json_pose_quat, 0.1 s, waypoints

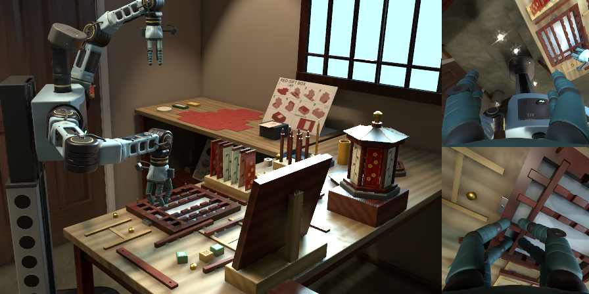R 379 -308 78, -3 -3 -100, 50 87 -4, 11, tips 19 -16 130, 19 12 129, -19 12 129, -19 -13 129. L 395 113 504, 0 0 -100, 0 -100 0, 112, tips 19 66 131, 19 -66 131, -19 -66 131, -19 66 131. Base. Camera 303 -1849 765, 17 94 -30, 98 -18 2
{"right": {"position": [0.379, -0.308, 0.078], "rotation": [0.010, -0.259, -0.966, 0.019], "gripper": 0.011, "thumb": [0.019, -0.016, 0.130], "index": [0.019, 0.012, 0.129], "middle": [-0.019, 0.012, 0.129], "ring": [-0.019, -0.013, 0.129]}, "left": {"position": [0.395, 0.113, 0.504], "rotation": [0.000, -1.000, 0.000, 0.001], "gripper": 0.112, "thumb": [0.019, 0.066, 0.131], "index": [0.019, -0.066, 0.131], "middle": [-0.019, -0.066, 0.131], "ring": [-0.019, 0.066, 0.131]}, "base": [0.000, 0.000, 0.000]}

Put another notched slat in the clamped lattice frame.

{"right": {"position": [0.388, -0.411, 0.080], "rotation": [-0.003, 0.135, -0.991, 0.005], "gripper": 0.023, "thumb": [0.019, -0.020, 0.130], "index": [0.019, 0.019, 0.131], "middle": [-0.019, 0.020, 0.131], "ring": [-0.019, -0.020, 0.131]}, "left": {"rotation": [0.000, -1.000, 0.001, 0.000]}}
